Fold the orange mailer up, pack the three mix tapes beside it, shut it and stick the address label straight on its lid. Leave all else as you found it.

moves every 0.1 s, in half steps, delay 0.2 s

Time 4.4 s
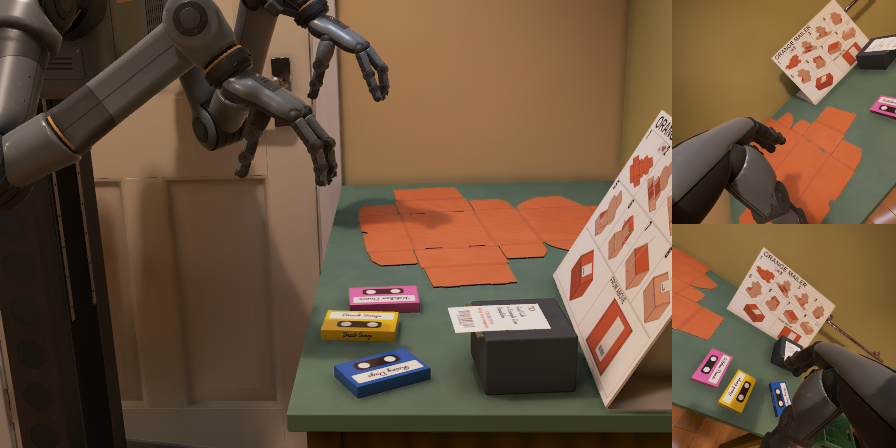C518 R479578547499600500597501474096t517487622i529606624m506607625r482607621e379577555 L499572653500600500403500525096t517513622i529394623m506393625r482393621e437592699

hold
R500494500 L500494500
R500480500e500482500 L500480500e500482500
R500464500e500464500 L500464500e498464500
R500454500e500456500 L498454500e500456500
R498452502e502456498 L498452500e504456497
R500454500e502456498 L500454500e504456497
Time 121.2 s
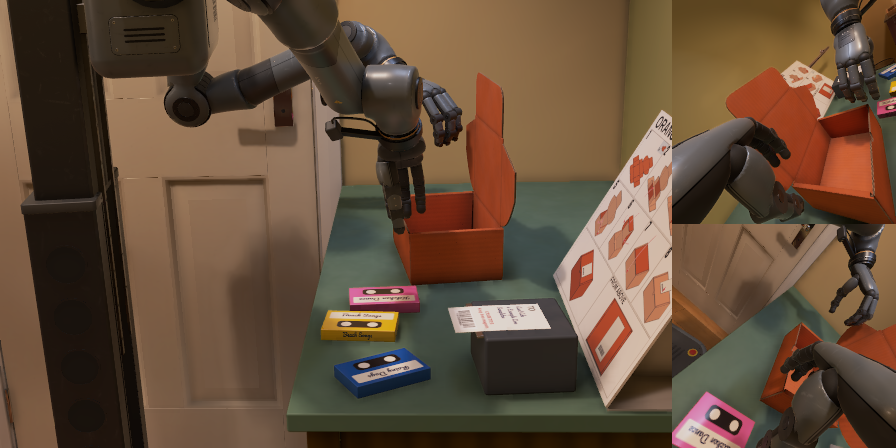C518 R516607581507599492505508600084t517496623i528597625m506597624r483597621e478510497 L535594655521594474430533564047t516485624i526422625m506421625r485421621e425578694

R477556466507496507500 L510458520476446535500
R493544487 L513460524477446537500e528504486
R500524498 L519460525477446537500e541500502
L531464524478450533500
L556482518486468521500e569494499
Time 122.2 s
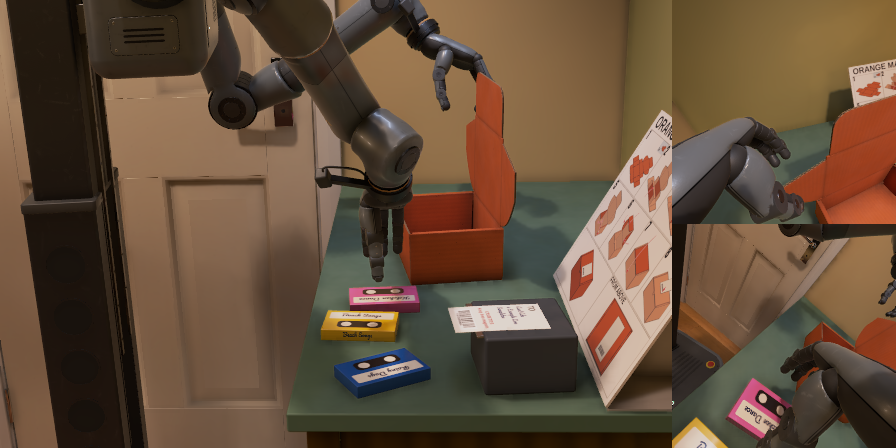C518 R509619571499600500500500600084t517496623i528597625m506597624r483597621e475509496 L552580663502588452400499494047t516485624i526421625m506421625r485421621e447579687

hold
hold
hold
hold
L498500500
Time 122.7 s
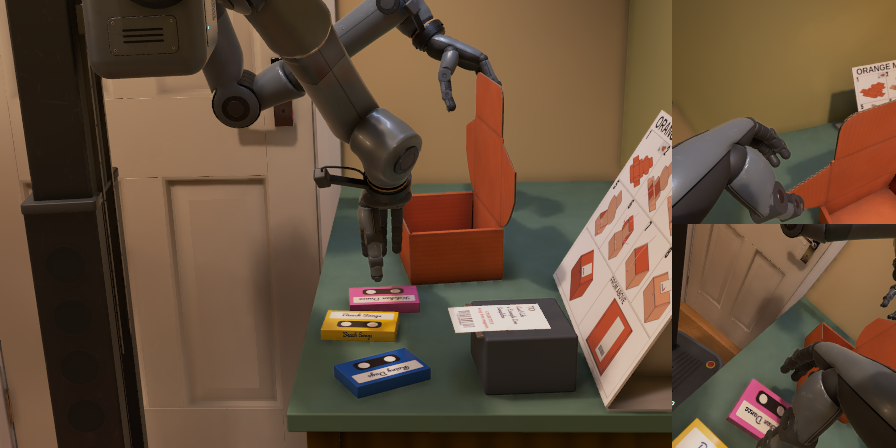C518 R508619571499600500500500600084t517496623i528597625m506597624r483597621e475509496 L554580663502588453400499494047t516485624i526421625m506421625r485421621e449578687

hold
hold
hold
R500502500
R502516502500498500500
R505532503
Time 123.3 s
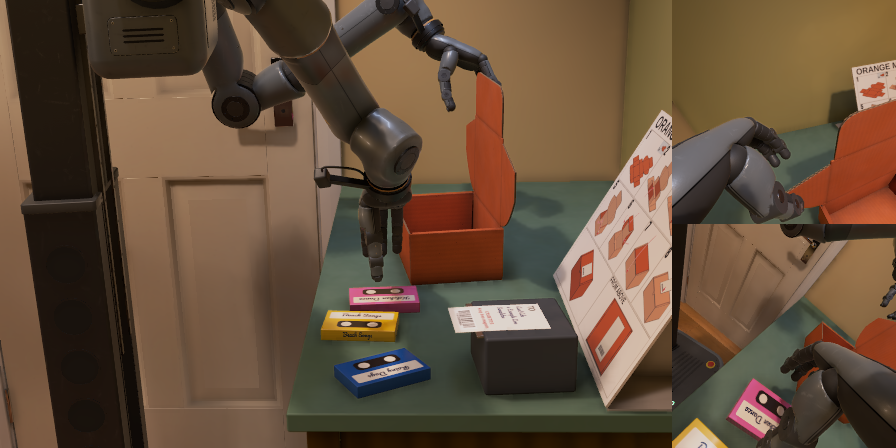C518 R508619571499600500500500600084t517496623i528597625m506597624r483597621e475509496 L553580663502588453400499494047t516485624i526421625m506421625r485421621e449578687

R505548503
R505556503
R502552502
R502538500
R500520500
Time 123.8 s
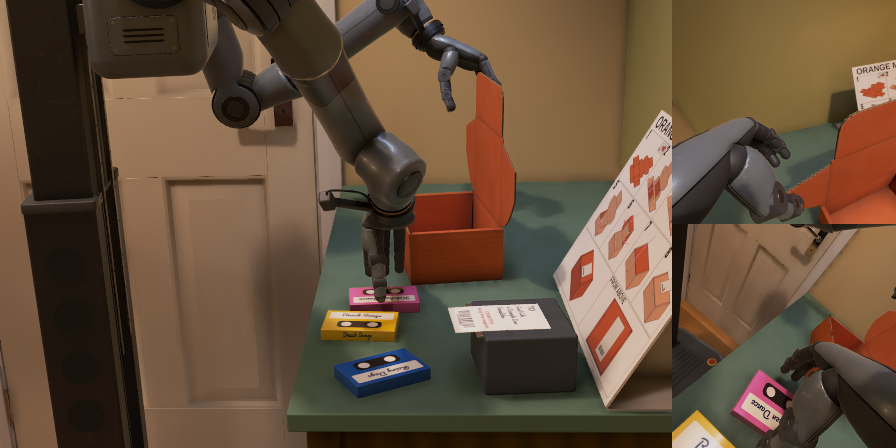C518 R509629572499600500499500600084t517496623i528597625m506597624r483597621e479516498 L553580663502588453400499494047t516485624i526421625m506421625r485421621e449578687

R500506500
hold
L500500500
Rt500503500i500496500m500497500r500496500
Rt500505500i499494500m500494500r501494500
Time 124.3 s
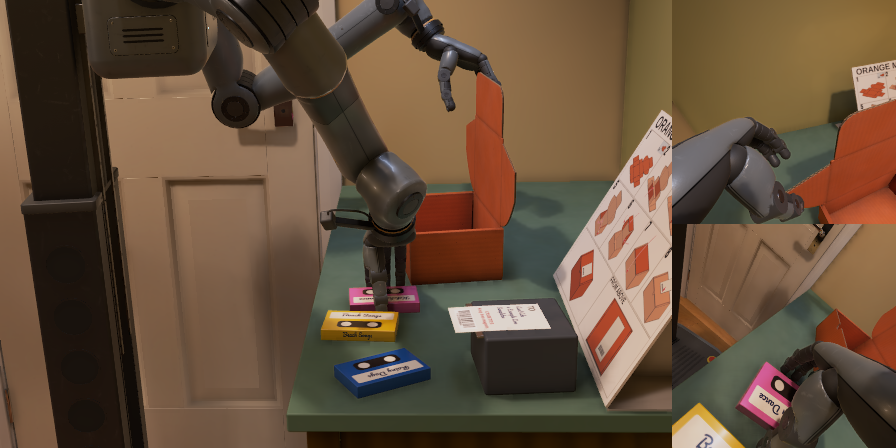C518 R510634572499600500499500600084t517496623i528597625m506597624r483597621e480520499 L553580663502588453400499494047t516485624i526421625m506421625r485421621e449578687

Rt500505500i499494500r501494500
Rt500505500i499494500m500494501r501494500
Rt500505500i499494500m500494501r501494500
Rt500505500i499494500r501494500
Rt500505500i499494500m500495500r501495500
Rt499500500i500499500m500495500r500495500
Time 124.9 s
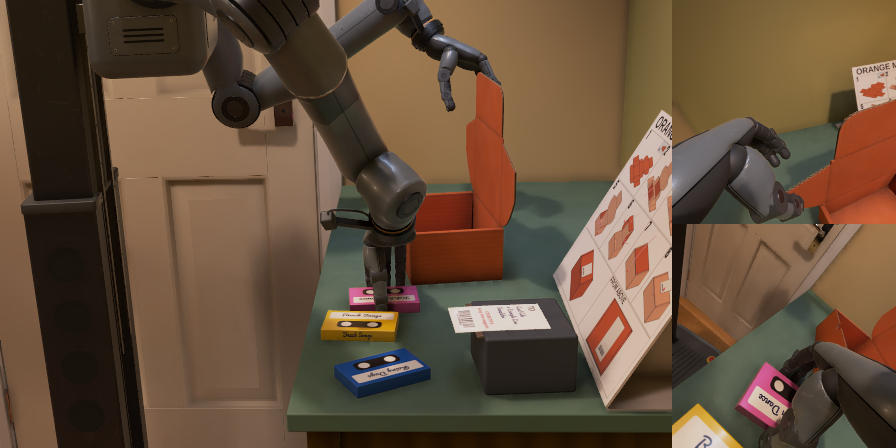C518 R510634572499600500499500600070t517503624i527587625m506592624r484588621e480520499 L553580663502588453400499494047t516485624i526421625m506421625r485421621e448578687

Rt500499500m500495500r500500501
Rm500495500r500501500
Rt500501500m500495500
Rm500495500
Rm500495500
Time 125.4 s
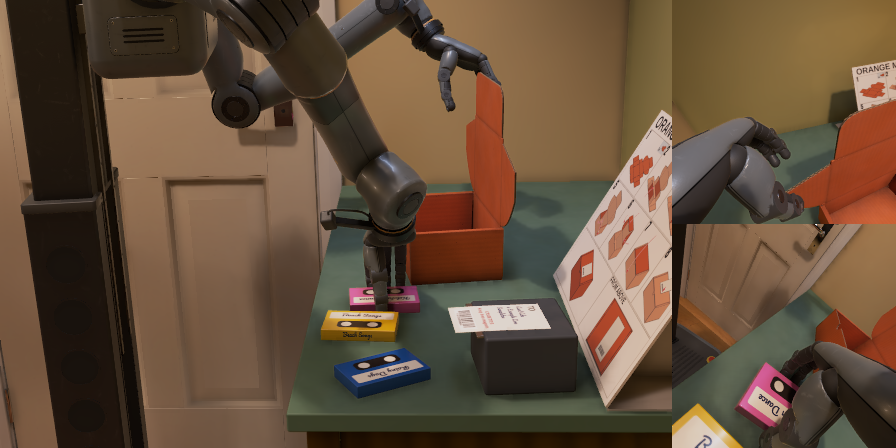C518 R510634572499600500499500600066t517503623i527585625m506587624r484585621e480520499 L553580663502588453400499494047t516485624i526421625m506421625r485421621e448578687

Rm500495500
Rm500500501
Rt500506500i500497500m500499500r500499500
Rt500511500i500494500m500498500
Rt501514500i499493500m500497500r500498500
Rm500496500
Rt501513500i499492500m500495500
Rr500498500
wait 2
R500486498
R500468498
R502438500
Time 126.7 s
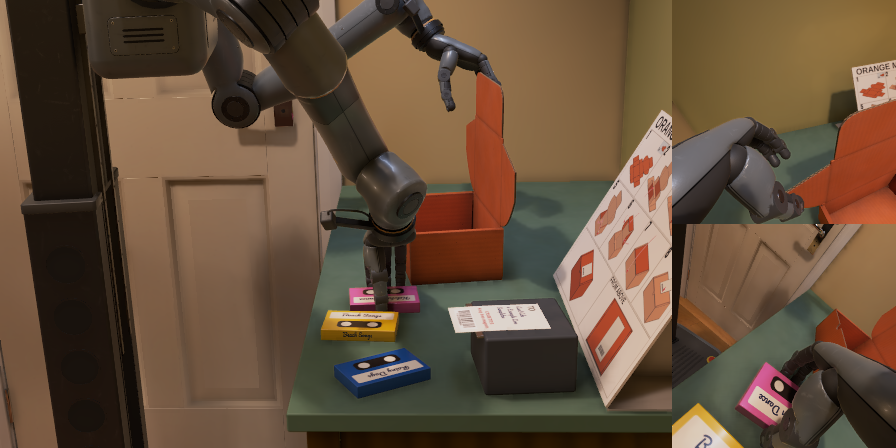C518 R510634572499600500499500600062t517506623i527584625m506585624r484585621e480520499 L553580663502588453400499494047t516485624i526421625m506421625r485421621e449578687

R503414504
R514402520500498500500
R528404541500496500500e509458502 Le500500500
R548430570500494502500e543486524
R563460594500494502500e570516547
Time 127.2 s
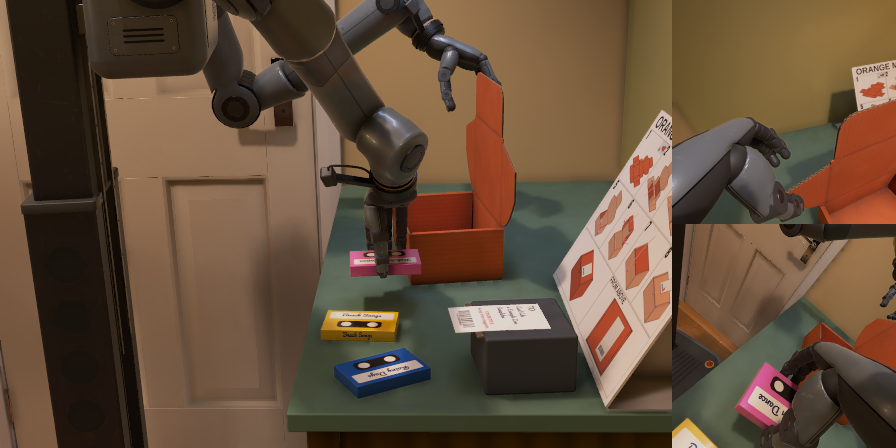C518 R511616574499600500499500600062t517506623i527584625m506584625r484585621e476509496 L553580663502588453400499494047t516485624i526421625m506421625r485421621e449578687

R566480607500494500500e581528562
R562488610e579530570
R556490611500498500500e572530576
R554498610502498500500e565530581
R544534587
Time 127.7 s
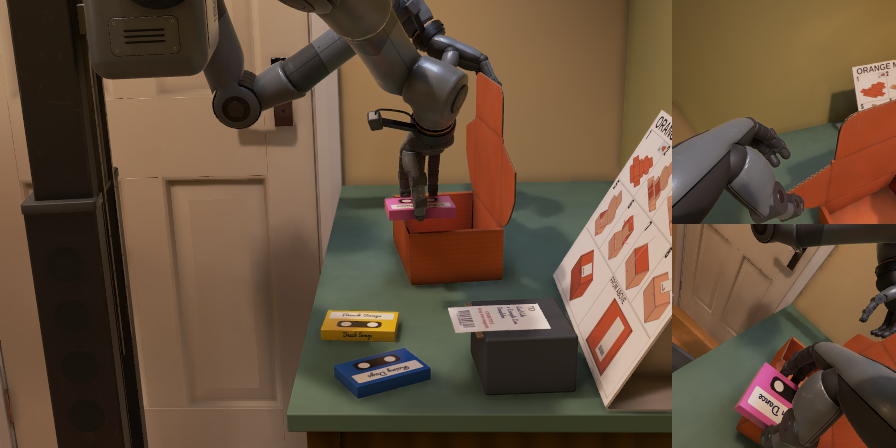C518 R525606595499600500494500600062t517506623i527584625m506584625r484585621e493512509 L554580663502588453400499494047t516485624i526421625m506421625r485421621e449579687

R534570559
R520594529
R511598506
R506582497e497548527
R506558497e498532523
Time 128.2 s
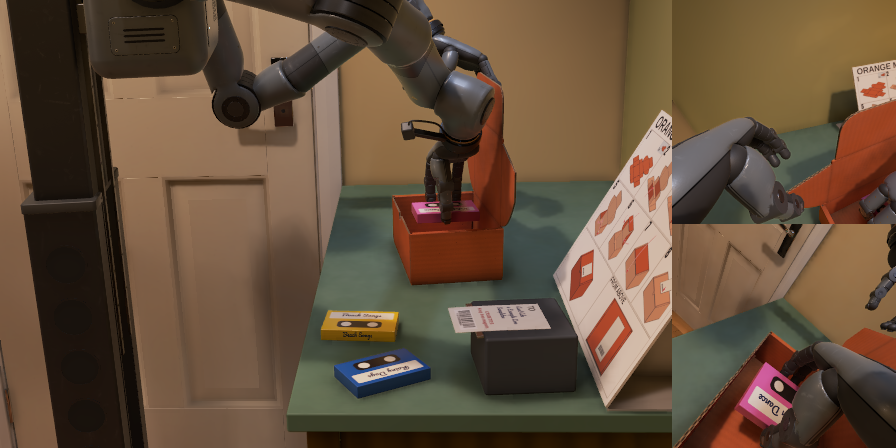C518 R538618619498600500493500600062t517506623i527584625m506584625r484585621e505525528 L553580663502588453400499494047t516485624i526421625m506421625r485421621e448578687

R506540499
R504528499
R504514499
hold
hold
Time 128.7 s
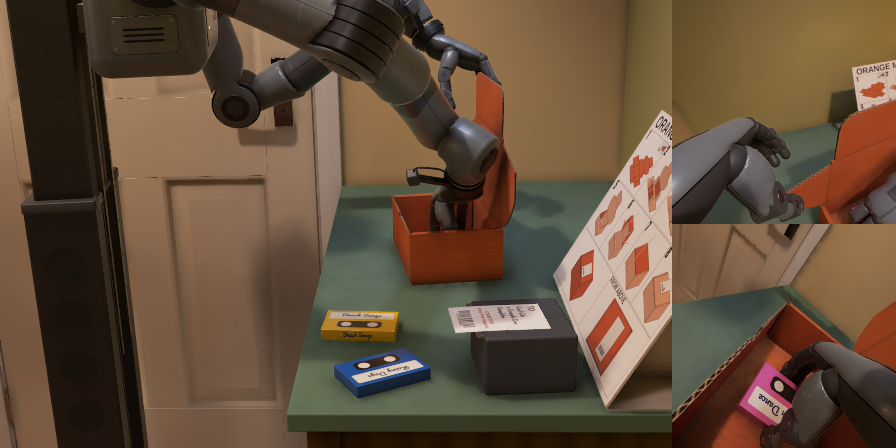C518 R539633619498600500493500600062t517506623i527584625m506584625r484585621e504535534 L553580663502588453400499494047t516485624i526421625m506421625r485421621e448578687

R500504498
Rt501510500i500494500m500497500
Rt500503500i500498500m500499500r500499500
Rt500499500i500501500m500501500r500501500
Rt500499500i500501500m500502500r500502500
Rt500499500i500502500m500503500r500503500
Rt500498500i500503500m500503500r500503500
Rt500495500i501508500m500508500r499507500
Rt500490500i501512500m500514501r499510500
Rt500491500i501513499m500515500
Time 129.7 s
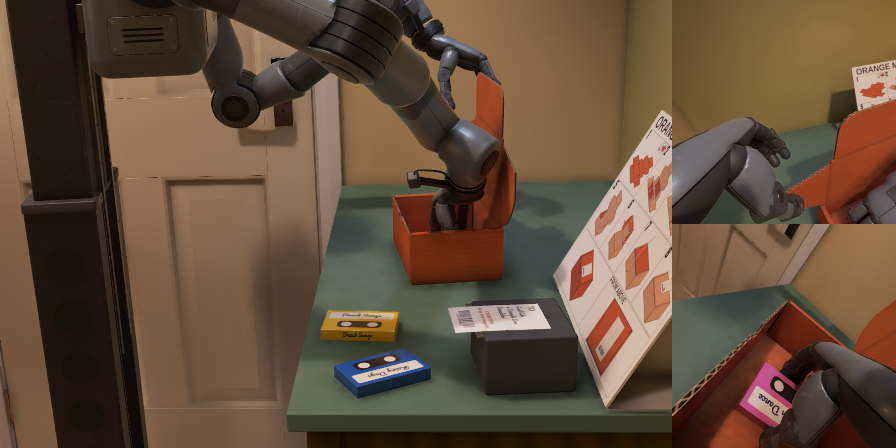C518 R540634619499600500493499600066t517503623i527586625m506586624r484587621e504535534 L553580663502588453400499494047t516485624i526421625m506421625r485421621e448578687

Rt500498500i501506499m500513500
R498502500498498500500i500499500m500509500
R498488500
R498468500t500503501i500496501m500498500
R498440500t500507501i500495501m500493500
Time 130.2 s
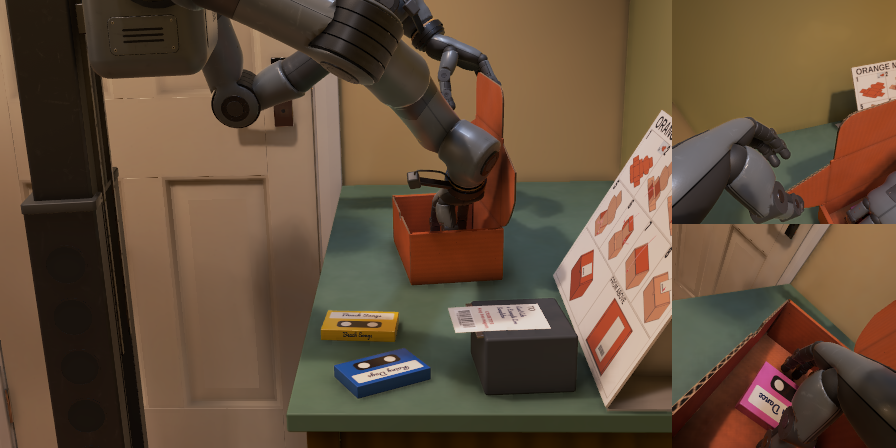C518 R540634619499600501493499600089t517495624i528599624m506601624r483597621e504535534 L553580663502588453400499494047t516485624i526421625m506421625r485421621e448578687

R493416497t500512502i500493501m500492500e506442468
R486398489t500498499i500502499m500497500e499428455
R476396472500502500500i500504499e487428443
R461430436500504500500e465444425
R447472404500504502500e444460413
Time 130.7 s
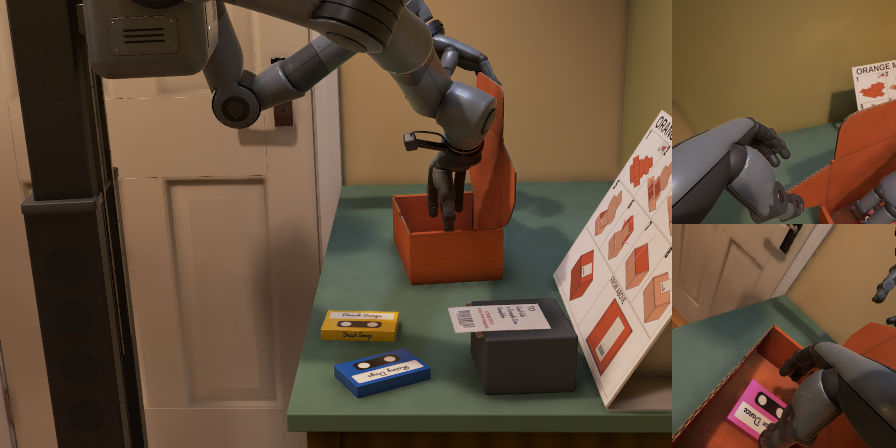C518 R538616618499600500492500600074t517504625i528592625m506597624r483597621e505523527 L553580663502588453400499494047t516485624i526421625m506421625r485421621e449578687

R439496388500504502500e433468415
R439502386498506502500e425462421
R437504388498506502500
R437504388500508502500
R438506390500510502500
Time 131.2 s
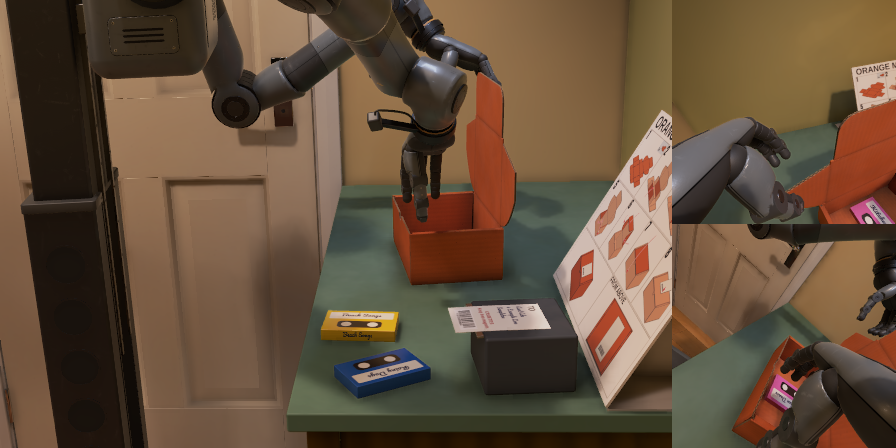C518 R524606593500600500497500600084t517497623i528596625m506597624r483597621e490510505 L553580663502588453400499494047t516485624i526421625m506421625r485421621e449578687

R437508388498512500500
R439510388498514500500
R440516393498516502500
R453536417498512502500
R468552441498508500500
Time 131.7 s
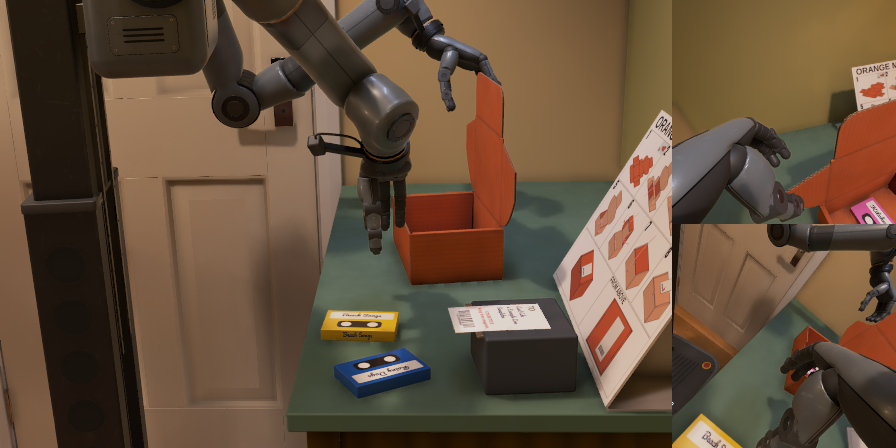C518 R507607563500600500507500600084t517497623i528596625m506597624r483597621e464499491 L553580663502588453400499494047t516485624i526421625m506421625r485421621e448578687

R486552468
R496540489500502502500
R500522498
hold
hold
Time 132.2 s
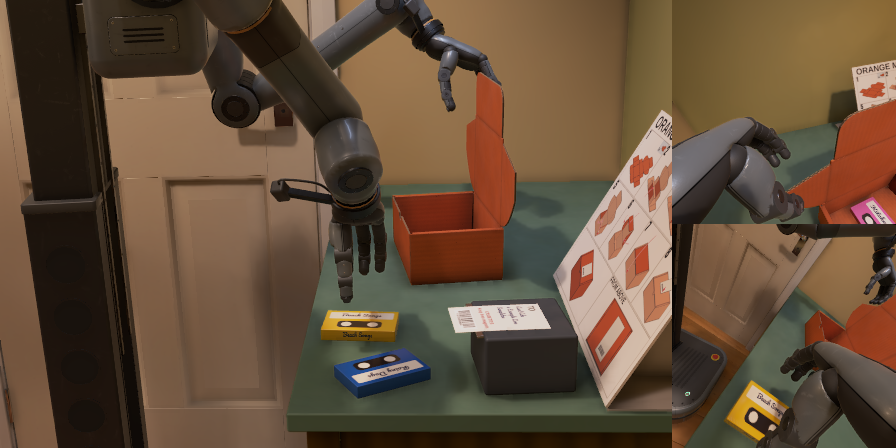C518 R499619549499600500515500599084t517496623i528596625m506597624r483597621e459500490 L553580663502588453400499494047t516485624i526421625m506421625r485421621e448578687

hold
R502516502
R506534501500498500500e525520505
R506548501
R509556502
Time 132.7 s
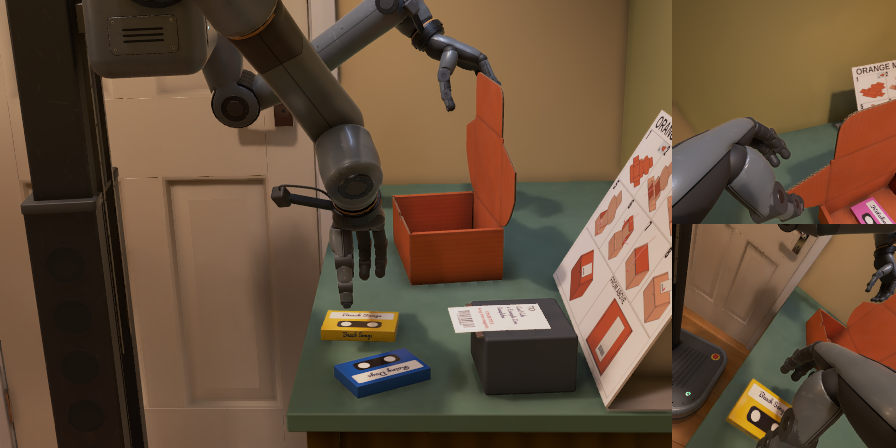C518 R499621549499600500515500599084t517496623i528596625m506597624r483597621e460501490 L553580663502588453400499494047t516485624i526421625m506421625r485421621e448578687

R502552502
R500536500
R498520500
hold
hold
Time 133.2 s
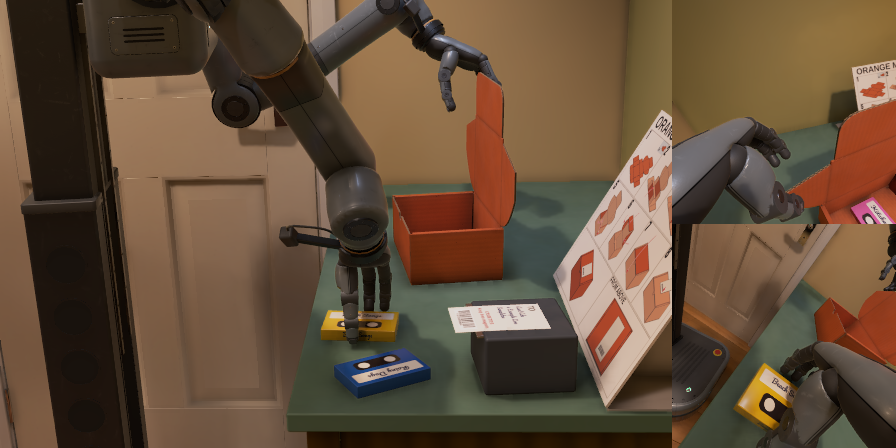C518 R501633550498600500514500599084t517496623i528596625m506597624r483597621e467511492 L553580663502588453400499494047t516485624i526421625m506421625r485421621e448578687

R500502498498498500500m500501501
hold
hold
Rt500504500i500496500m500497500r500497500
Rt500506500i499494500m500495500r500495500
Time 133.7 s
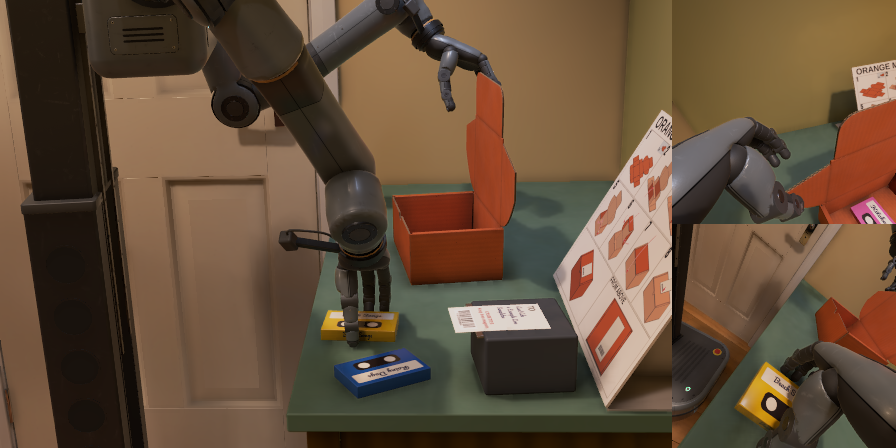C518 R501634550499600500513500599083t517496623i528596625m506596624r483597621e467511492 L553580663502588453400499494047t516485624i526421625m506421625r485421621e448578687

Rt500506500i499494500r500495500
Rt500506500i499494500m500494500r500495500
Rt500506500i499494500r500495500
Rt500506500i499494500m500494501r500495500
Rt500505500i499494500m500494501r500495500
Rt500500501i500499500r500495500
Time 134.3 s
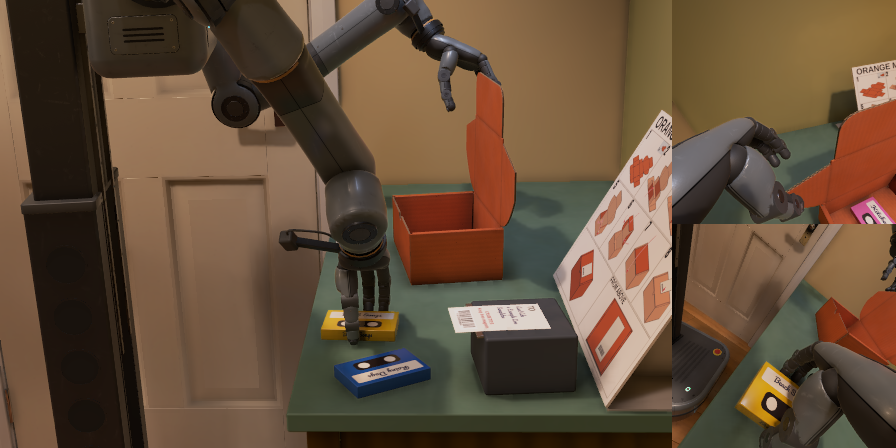C518 R501634550499600500513500599069t517505623i527587624m506593624r484590621e467511492 L553580663502588453400499494047t516485624i526421625m506421625r485421621e448578687

Rr500495500
Rt500501500m500495500r500500501
Rt500499500m500495500r500501500
Rt500498499m500495500
Rt500498500m500495500
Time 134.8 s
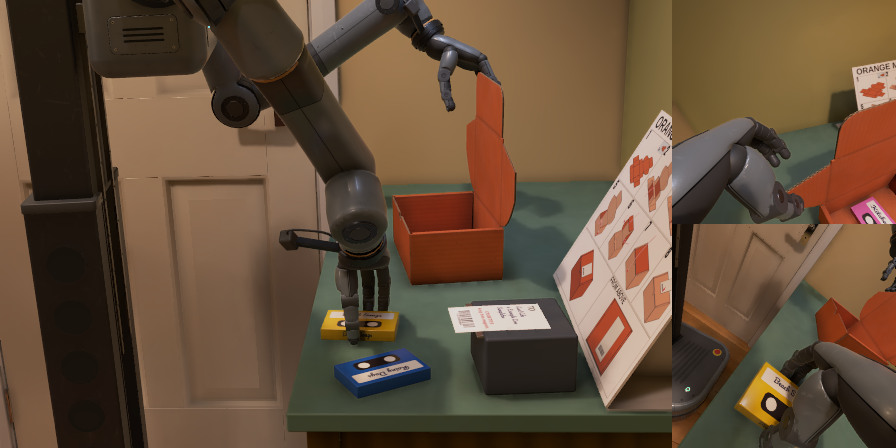C518 R501634550499600500513500599068t517504624i527586625m506590624r484584621e467511492 L553580663502588453400499494047t516485624i526421625m506421625r485421621e448578687

hold
Rm500495500
hold
Rm500495501
Rm500495501
hold
Rm500495500
Rm500495500
Ri500499500m500499500
Rt500505500i500496500m500499500r500499500
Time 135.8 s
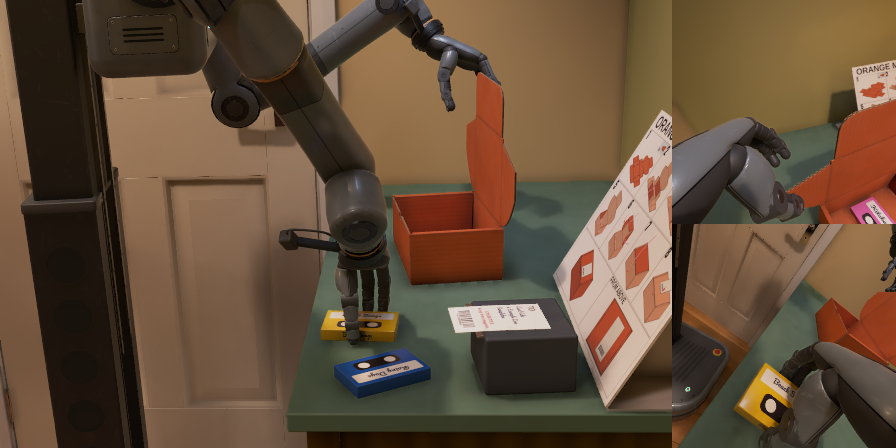C518 R501634550499600500513500599066t517502624i527586624m506584625r484586621e467511492 L553580663502588453400499494047t516485624i526421625m506421625r485421621e448578687

Rt500510500i500494500m500497499
Rt500512500i500493500m500496500r500498500
Rm500495500
Rt501511500i499492500m500493500r500498500
Rt501512500
hold
R499500496
R499486496
R499466496
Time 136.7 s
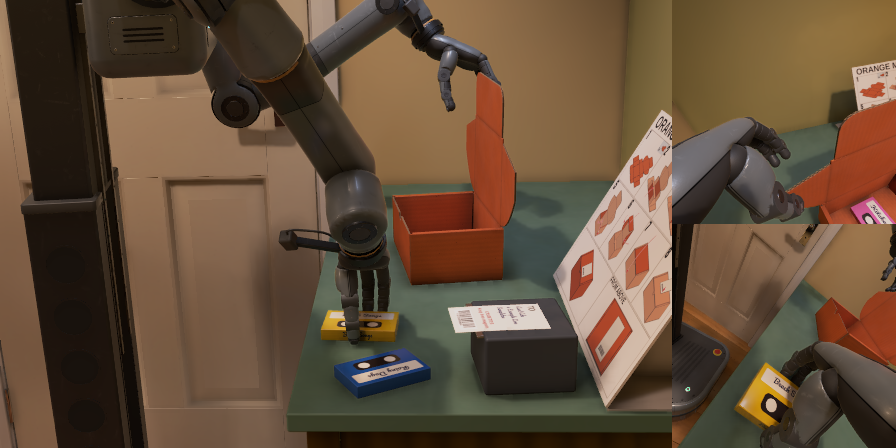C518 R501634550499600500513500599062t516505624i527583625m506584624r484584621e467511492 L553580663502588453400499494047t516485624i526421625m506421625r485421621e448578687

R502436500
R501412506
R514402528500496500500
R529408555500492500500
R547436585500488500500
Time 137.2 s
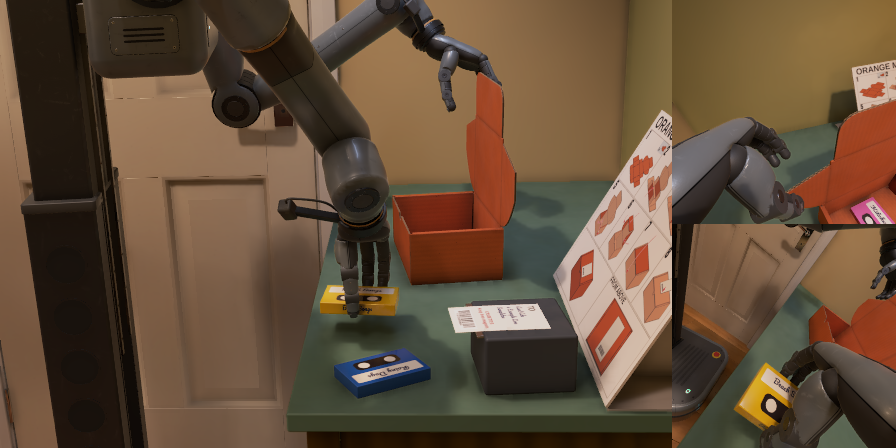C518 R501621550499600499513501599062t516504624i527583625m506583625r484584621e462502490 L553580663502588453400499494047t516485624i526421625m506421625r485421621e448578687

R559468603500484500500e576524524
R565484614502484500500e597538538
R564488618502488500500e597538546
R560490619500492500500e594538553
R558490619500492498500e590534566
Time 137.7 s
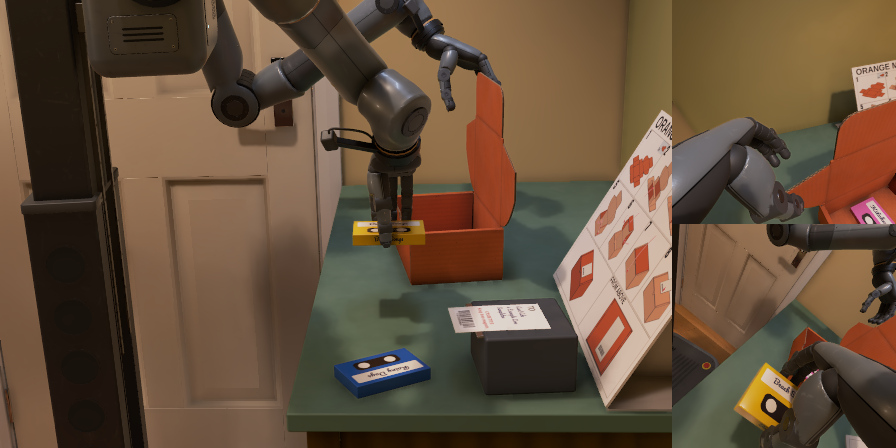C518 R512607570499600499503501600062t516504624i527583625m506583625r484584621e474502495 L553580663502588453400499494047t516485624i526421625m506421625r485421621e448578687

R556494618502494500500e584536575
R555498616502496500500e575536581
R554514610502496498500e566538585
R549536594502496498500e554546587
R534566559e532556569
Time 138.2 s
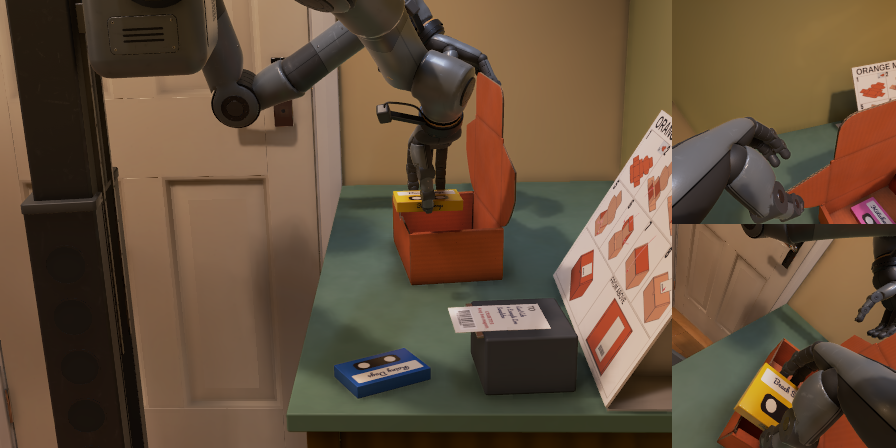C518 R529605602498600499495500600062t516504624i527583625m506583625r484584621e498512514 L553580663502588453400499494047t516485624i526421625m506421625r485421621e448578687

R516592519e508562541
R507588497e499554527
R507564493
R506544497
R506530499
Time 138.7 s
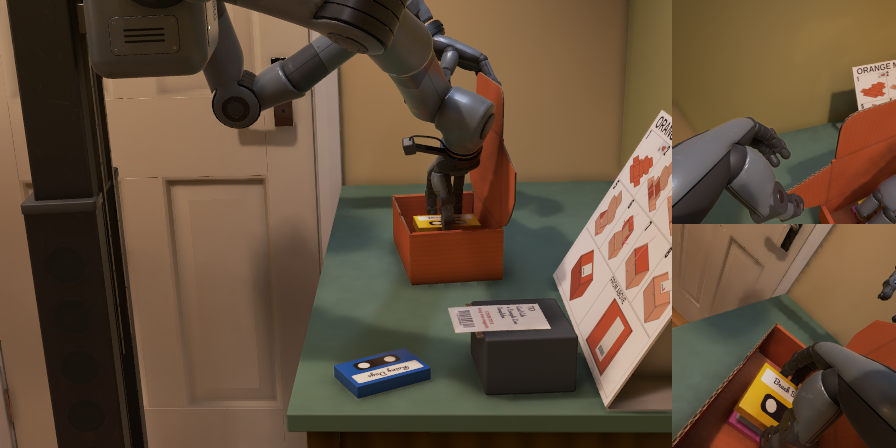C518 R538621619499600500492500600062t516504624i527583625m506583625r484584621e506527531 L553580663502588453400499494047t516485624i526421625m506421625r485421621e448578687

R504516499
hold
hold
hold
Rt502510500i500495499m500496499
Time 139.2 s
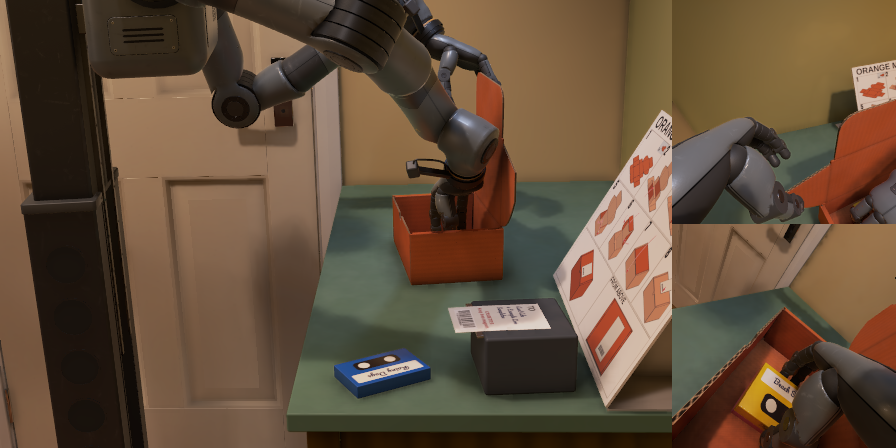C518 R539629619500600500493500600062t516504624i527583625m506583625r484584621e505531533 L553580663502588453400499494047t516485624i526421625m506421625r485421621e449578687

Rt500503500i500498500m500499500
Rt500499500i500501500m500501500r500501500
Rt500499500i500502500m500502500r500502500
Rt500498500i500502500m500502500r500503500
Rt500498500i500502500m500502500r500503500
Rt500495500i501507500m500507500r499507500
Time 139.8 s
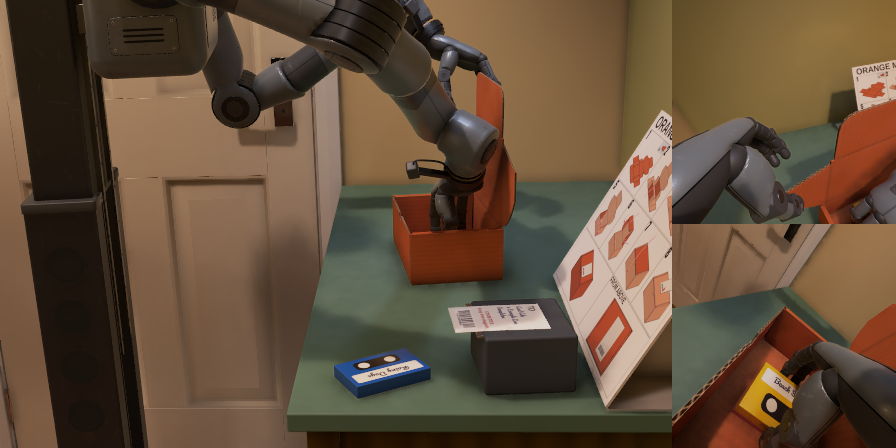C518 R539630619500600500493500600066t517502623i527585625m506585625r484585621e505532533 L553580663502588453400499494047t516485624i526421625m506421625r485421621e448578687

Rt500492500i501511500m500512500r499511500
Rt500495500
R500500500t500499500
R500498500
R500484500i500501500
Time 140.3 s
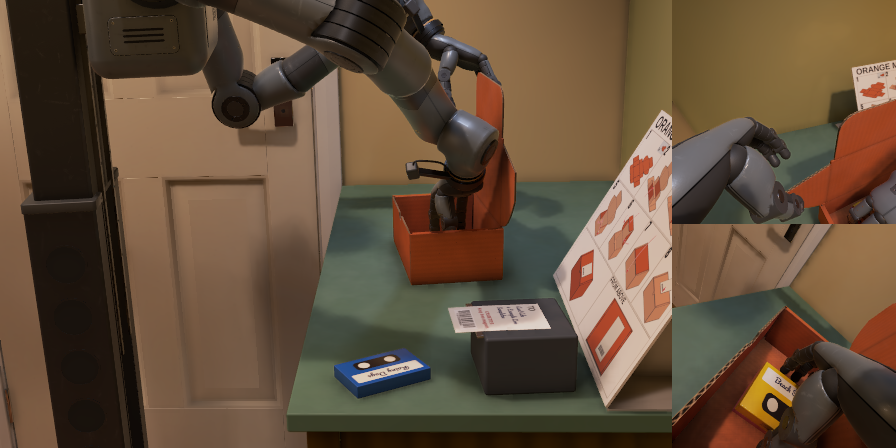C518 R539630619499600500493500600085t516495623i528596625m506596625r483596621e505532533 L553580663502588453400499494047t516485624i526421625m506421625r485421621e449578687

R500464500
R496436501
R491414494500502500500e502440467
R479410467500518500500
R467424437502536502500
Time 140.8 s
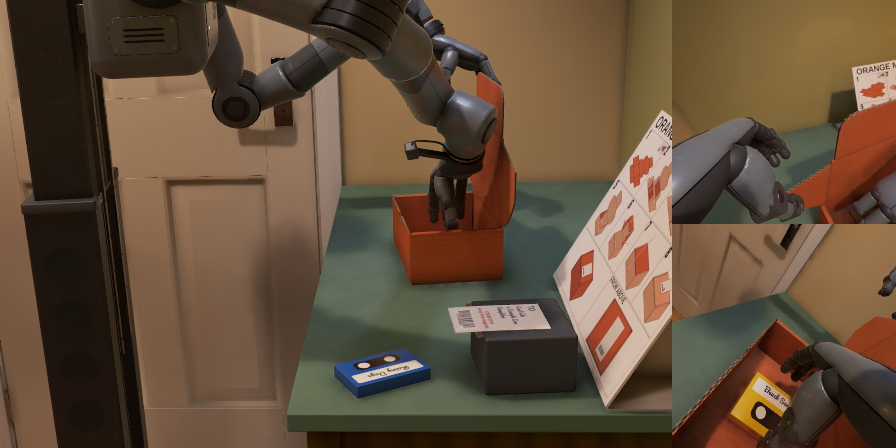C518 R539620619500600500493500600085t516496623i528597625m506597625r483597621e505527530 L553580663502588453400499494047t516485624i526421625m506421625r485421621e449578687

R459456416510548500500
R458486408518552500500
R460500412521550502500
R467502423516542501500
R473504434516536501500
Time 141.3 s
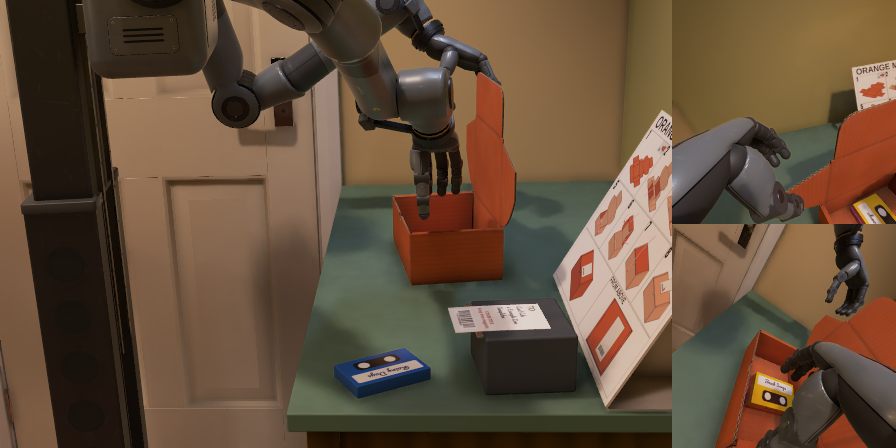C518 R530606600501600509530491595085t516496623i528597625m506597625r483597621e490516506 L553580663502588453400499494047t516485624i526421625m506421625r485421621e448578687

R476504439517536503500
R476504438515538505500
R477504433513540506500
R478506431512542508500
R480506430510548510500
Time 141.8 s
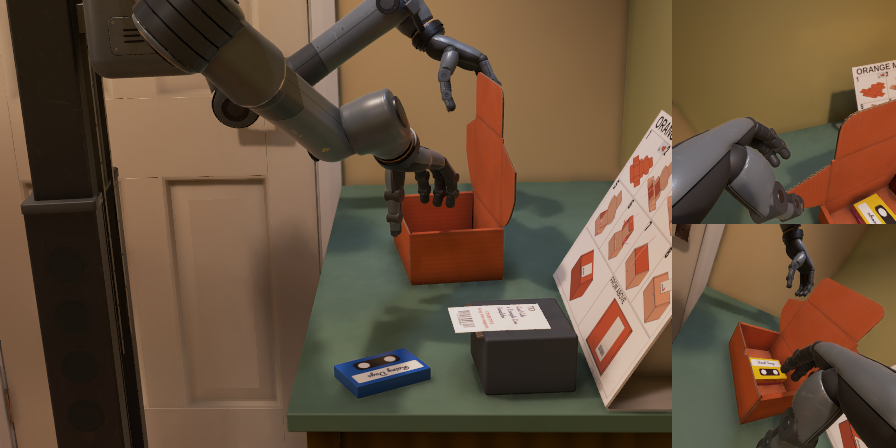C518 R523606583505597522562480576085t516496623i528597625m506597625r483597621e461523491 L553580663502588452400499494047t516485624i526421625m506421625r485421621e449578687

R483506424509558515500
R486508417505566517500
R487508413500570518500
R487508413494570520500e420520516
R487506415490570520500e440520518
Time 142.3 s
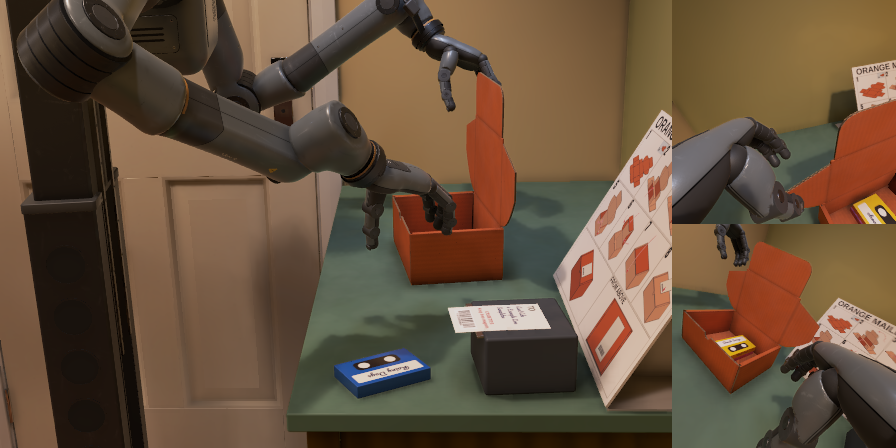C518 R518606563506596528593485533085t516496623i528597625m506597625r483597621e432529489 L553580663502588452400499494047t516485624i526421625m506421625r485421621e448578687

R489506414486572521500e455526519
R488506417483574520500e469534520
R486508419481572516500e482540522
R486508417480572514500e492546522
R485506415482574512500e501548524
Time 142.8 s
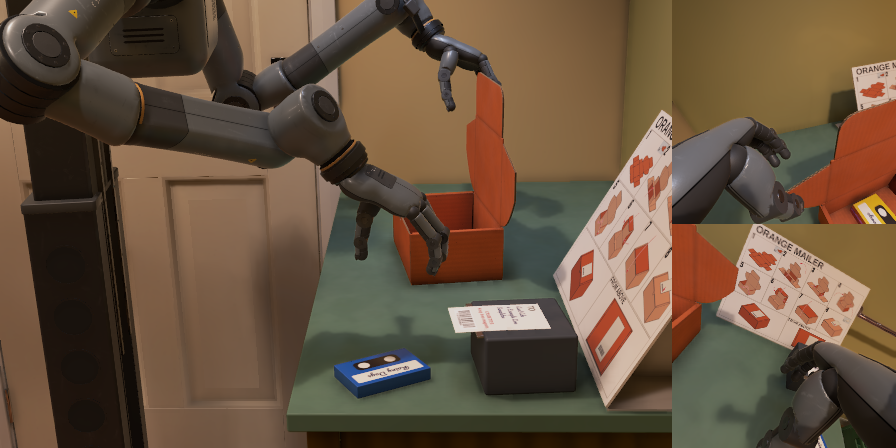C518 R515607541503599514595502469085t516496623i528597625m506597625r483597621e417535494 L553580663502588453400499494047t516485624i526421625m506421625r485421621e449578687

R486506417483574509500e505548524
R487514421487570507500e509548527
R487538433493558505500e509546527
R490554451496542503500
R495554473496522503500
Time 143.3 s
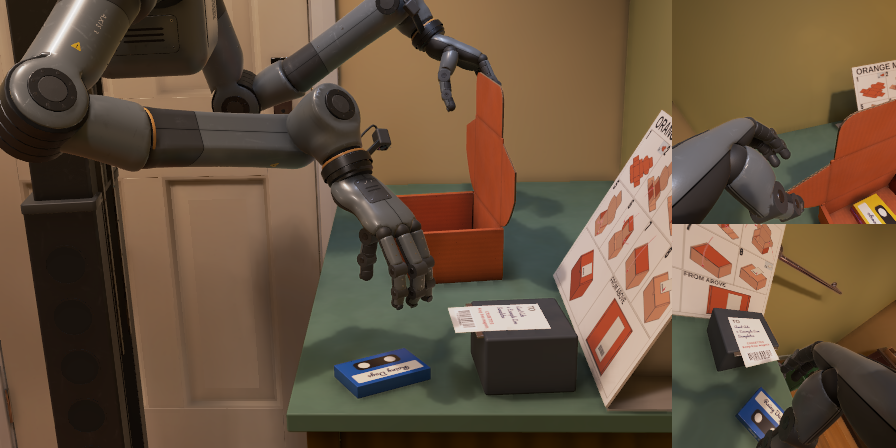C518 R512609519500600501556501417085t516496623i528597625m506597625r483597621e416547500 L553580663502588453400499494047t516485624i526421625m506421625r485421621e448578687

R496540491498508500500
R498520498
hold
hold
R496516501
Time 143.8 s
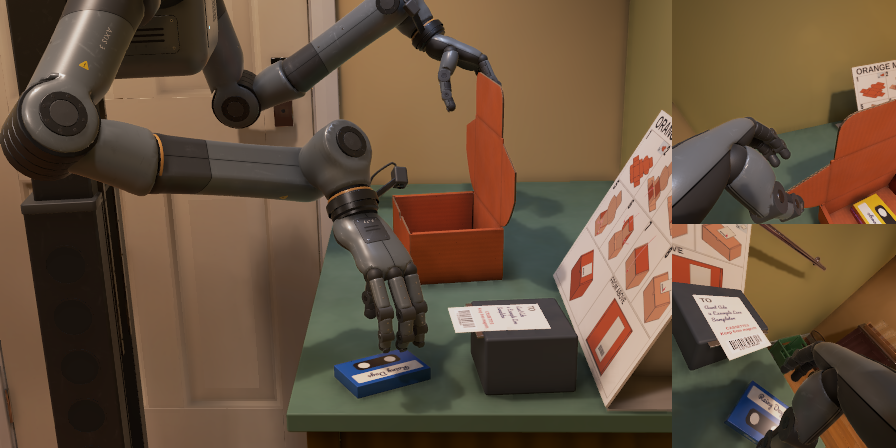C518 R511619514499600499543500410085t516496623i528597625m506597625r483597621e417554504 L553580663502588453400499494047t516485624i526421625m506421625r485421621e449578687

R494534501500498502500
R494548501
R494556501500498500500e505510507
R498550500
R500538500
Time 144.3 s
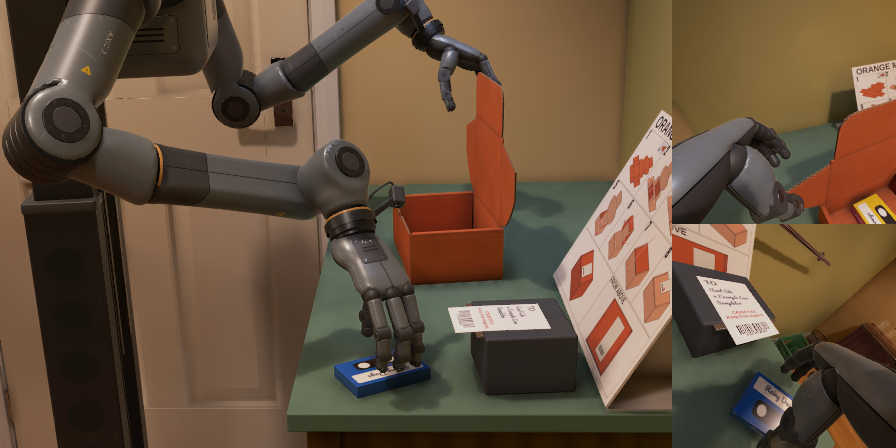C518 R509628514498600500544500410085t516496623i528597625m506597625r483597621e417555506 L553580663502588453400499494047t516485624i526421625m506421625r485421621e449578687

R500522502
hold
hold
hold
Rt500503500i500497500m500497500r500497500
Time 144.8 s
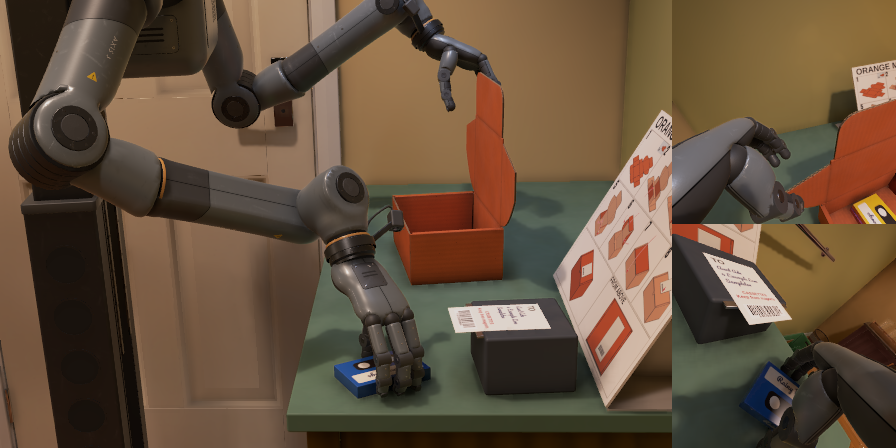C518 R509634515498600499544500410085t516496623i528597625m506598624r483597621e419557507 L553580663502588453400499494047t516485624i526421625m506421625r485421621e449578687

Rt500505500i499494500m500495500r500495500
Rt500505500m500494500r500495500
Rt500505500i499495500r500495500
Rt500505500i499494500m500494500r500495500
Rt500505500m500494500r500495500
Rt500505500i499494500m500495500r500495500
Rt500505500i499494500m500495500r500495500
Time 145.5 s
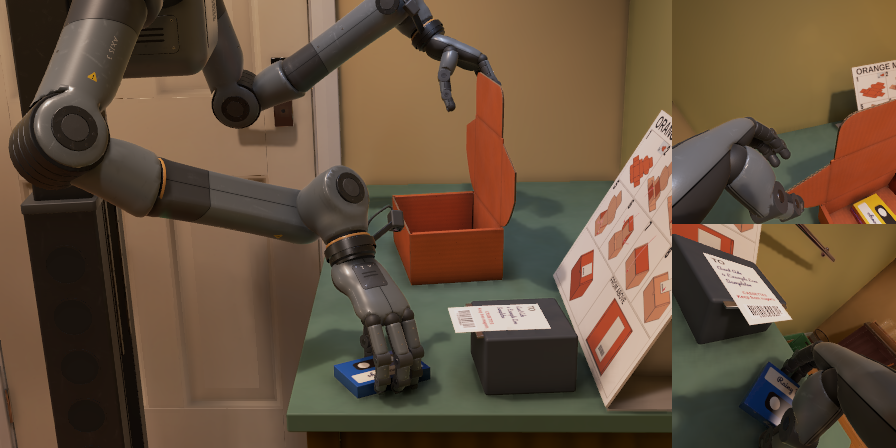C518 R509634515499600499544500410071t517503624i527589625m506592624r484590621e419557507 L553580663502588453400499494047t516485624i526421625m506421625r485421621e449578687

Rt501500500m500495500r500495500
Ri500499500m500495500r500501500
Rm500495500r500501500
Rt499505500i500498500m500501500r500499500
Rt499510500i500495500m500500501r500499500
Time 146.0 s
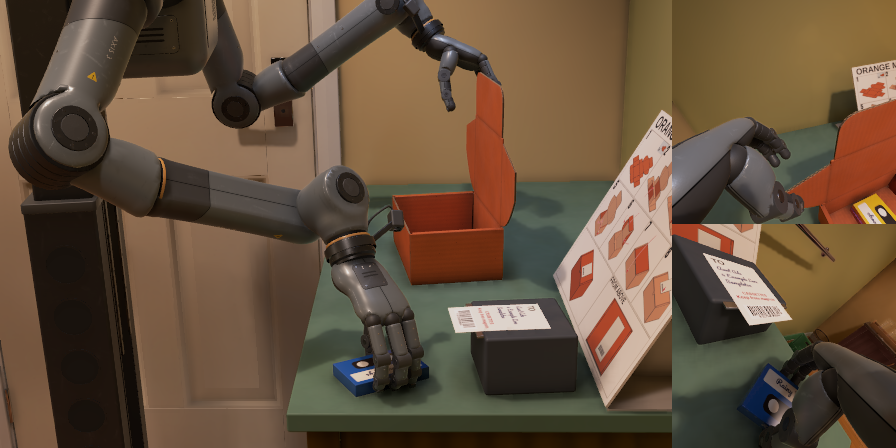C518 R510634515499600499544500410065t517504623i527586624m506585624r484585621e419557507 L553580663502588453400499494047t516485624i526421625m506421625r485421621e449578687

Rt500514500i499492500m500498500r500498500
hold
Rt501513500i499492500m500495500r500498500
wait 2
R498484498
R498462498
R502432500e493476483
